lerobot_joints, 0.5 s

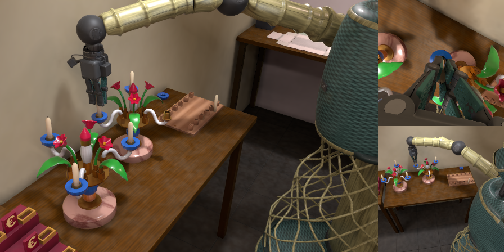R joints 109 -12 32 35 -26 -80 49, 971 119 253, -4 -1 -100, -34 -94 2, 7. Torso joints 664. Base. Camera 726 1262 885, -4 -85 -53, -100 0 8
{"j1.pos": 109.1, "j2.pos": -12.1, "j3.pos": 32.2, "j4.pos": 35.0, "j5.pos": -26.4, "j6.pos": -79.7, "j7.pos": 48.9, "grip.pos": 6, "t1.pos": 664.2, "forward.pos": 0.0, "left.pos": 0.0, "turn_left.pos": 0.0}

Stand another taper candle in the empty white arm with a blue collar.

{"j1.pos": 107.9, "j2.pos": -12.2, "j3.pos": 31.6, "j4.pos": 35.3, "j5.pos": -26.5, "j6.pos": -78.9, "j7.pos": 48.9, "grip.pos": 0, "t1.pos": 663.6, "forward.pos": 0.0, "left.pos": 0.0, "turn_left.pos": 0.0}
